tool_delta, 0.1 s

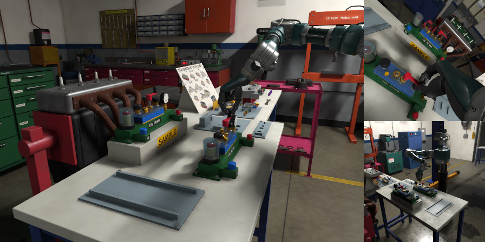R 174 238 930, 0 100 0, -94 0 33, 6, tips 16 36 124, 23 56 126, 7 58 126, -10 42 60, -21 41 54. Base. Camera 392, 0 28 96, 100 1 0

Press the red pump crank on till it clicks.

R500500500500500500494t501501499i501499499m500498499r500500500l500500500
